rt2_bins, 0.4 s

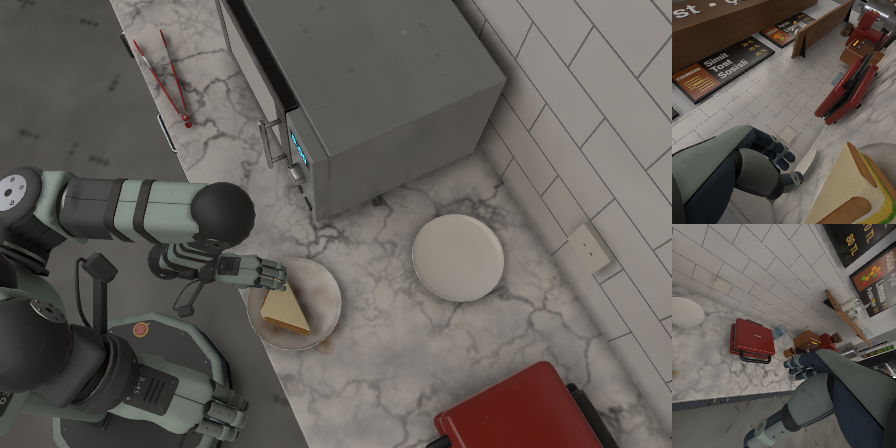R 448 50 551, 0 0 -100, 100 0 0, 81, tips 13 -10 103, 18 89 104, 3 90 105, -11 90 102. L 406 283 107, 68 17 -72, -70 -14 -70, 12, tips 13 -27 104, 18 -52 105, 3 -52 105, -10 -53 102. Camera 600 42 1181, -11 34 -93, 95 32 1

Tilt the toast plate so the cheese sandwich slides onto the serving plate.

0 128 126 128 128 128 128 0 128 128 128 128 128 128 128 128 128 128 128 128 118 122 121 123 136 114 215 128 128 128 128 128 128 128 128 128 128 128 128
